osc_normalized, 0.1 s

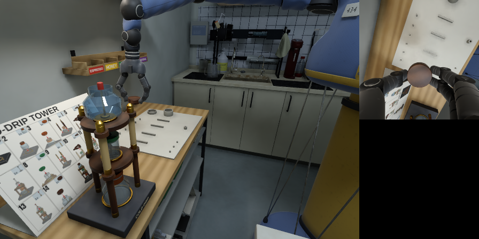R 882 -362 221, 4 -2 -100, -97 25 -5, 49, tips 0 -37 176, 15 35 178, -15 34 178. Base. Camera 873 518 492, -21 -89 -40, -97 23 1

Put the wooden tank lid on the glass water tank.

[0.019, 0.123, 0.077, 0.000, 0.000, 0.000, 0.56, 0.000, 0.000, 0.000, 0.000, 0.000, 0.000, 0.000, 0.000, 0.000, 0.000, 0.000, 0.000]
